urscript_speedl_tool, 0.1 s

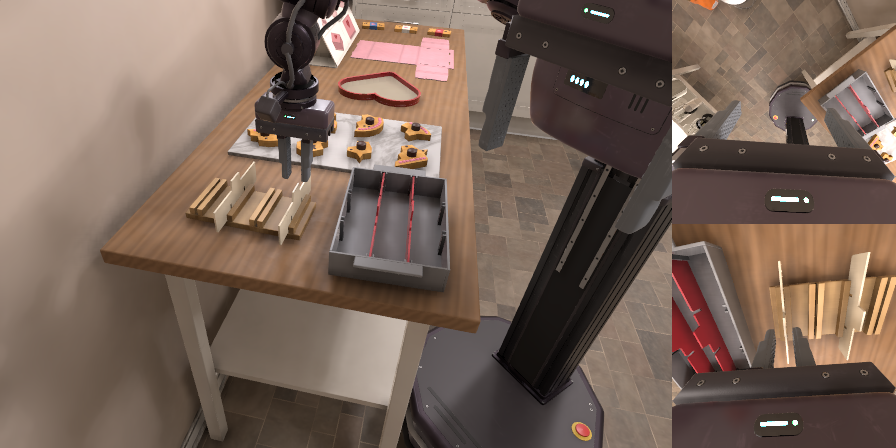R -48 390 620, 0 100 0, -97 0 24, 22. L 168 163 276, 0 100 0, -53 0 85, 110. Base. Camera 493, 3 63 78, 100 -4 0

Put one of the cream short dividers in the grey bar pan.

speedl(in_tool([0.002, 0.004, 0.032, 0.01, 0.00, 0.04]), a=5) # right
rq_move(205) # right
speedl(in_tool([0.000, 0.000, 0.000, 0.00, 0.00, 0.00]), a=5) # left
rq_move(0) # left
set_base([0.000, 0.000, 0.00])
